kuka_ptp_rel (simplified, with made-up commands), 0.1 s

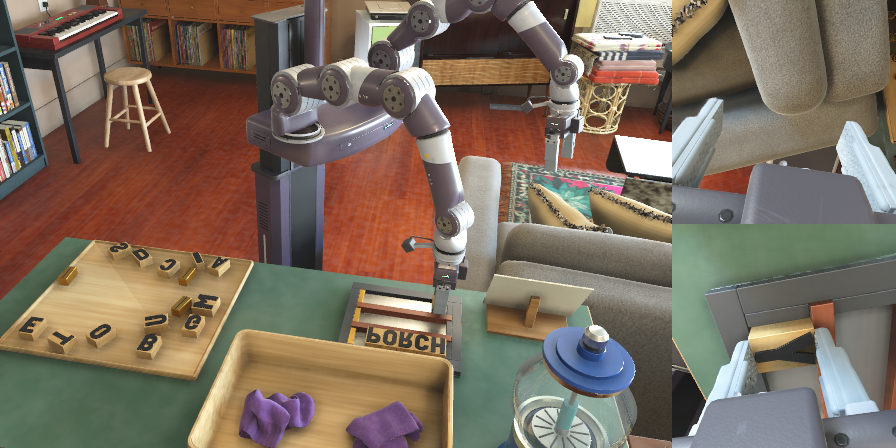R joints 2 70 1 84 2 26 -33, 518 -204 42, -1 1 -100, 49 -87 -2, 49. L joints 6 40 7 82 1 41 -6, 568 235 258, 16 0 -99, 0 -100 0, 94. Torso joints 798. Base. Camera 974 -1158 895, -53 66 -54, 77 64 3

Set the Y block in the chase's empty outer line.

R: PTP_REL {A1 -0.08, A2 0.10, A3 0.01, A4 -0.09, A5 -0.03, A6 -0.03, A7 0.10}
R: GRIP(39.6)
L: PTP_REL {A1 0.02, A2 -0.04, A3 0.01, A4 0.05, A5 0.01, A6 -0.03, A7 -0.03}
